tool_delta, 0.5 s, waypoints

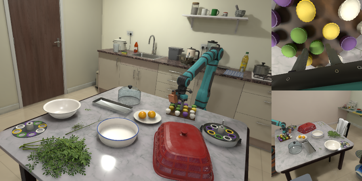R 408 603 1338, 0 100 0, 51 0 -86, 48. Base. Camera 654, 3 34 94, 100 -9 0

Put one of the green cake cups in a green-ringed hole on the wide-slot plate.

R501500514
